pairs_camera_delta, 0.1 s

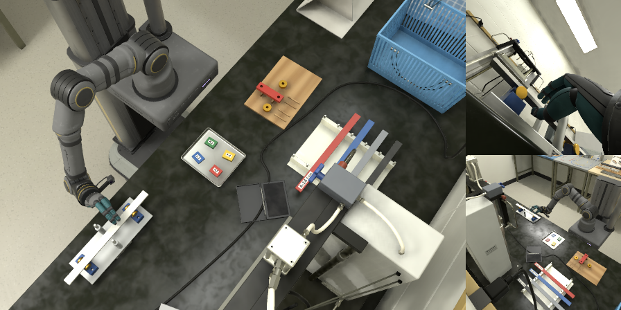R -312 174 1225, 70 70 -15, 7 -28 -96, 19, tips 13 23 104, 17 55 105, 4 54 105. Base. Camera 1222, 0 -37 -93

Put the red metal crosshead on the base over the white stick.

position x=-7 y=-7 z=+2 grip=-1 thumb thumb_x=+0 thumb_y=+1 thumb_z=+0 index index_x=+1 index_y=-1 index_z=+0 middle middle_x=+0 middle_y=+0 middle_z=+0
